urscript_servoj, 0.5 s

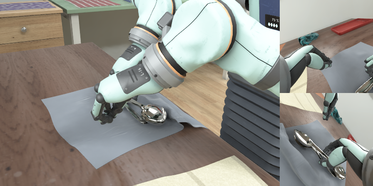R joints 102 43 -79 99 78 -84 99, 602 -14 21, 0 0 -100, 98 19 0, 25, tips 13 20 105, 18 58 105, 3 57 105. L joints 72 43 -32 88 77 -79 78, 683 94 66, 1 -50 -87, -100 0 0, 0, tips 11 -36 104, 18 -41 105, 4 -43 105. Torso joints 120. Base. Camera 820 452 290, -42 -79 -44, -88 47 1
servoj([1.7717, 0.7499, -1.3871, 1.7273, 1.3624, -1.4581, 1.7339]) # right
rq_move(176) # right
set_thumb([0.013, 0.020, 0.105]) # right
set_index([0.018, 0.058, 0.105]) # right
set_middle([0.003, 0.057, 0.105]) # right
servoj([1.2577, 0.7449, -0.5578, 1.5359, 1.3441, -1.3745, 1.3600]) # left
rq_move(255) # left
set_thumb([0.011, -0.036, 0.104]) # left
set_index([0.018, -0.041, 0.105]) # left
set_middle([0.004, -0.043, 0.105]) # left
set_torso([0.120])
set_base([0.000, 0.000, 0.0000])

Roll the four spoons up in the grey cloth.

servoj([1.7701, 0.7497, -1.3871, 1.7249, 1.3610, -1.4559, 1.7310]) # right
rq_move(181) # right
set_thumb([0.013, 0.022, 0.104]) # right
servoj([1.2329, 0.7994, -0.5408, 1.6209, 1.3826, -1.4096, 1.4017]) # left
set_thumb([0.012, -0.039, 0.103]) # left
